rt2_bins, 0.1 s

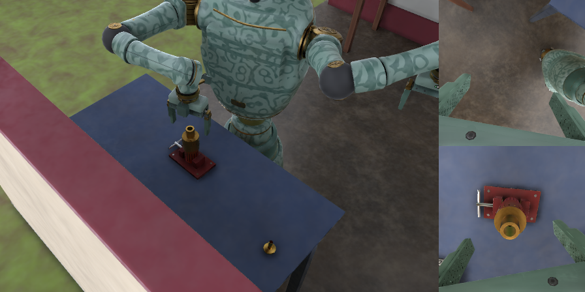R 425 -41 187, 0 -1 -100, -5 100 -1, 110. L 181 580 324, 0 0 -100, 0 -100 0, 110. Base. Camera 1171 455 1099, -59 -31 -75, -47 88 1

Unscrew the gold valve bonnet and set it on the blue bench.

0 127 128 115 128 128 123 3 128 128 128 128 128 128 0 128 128 128
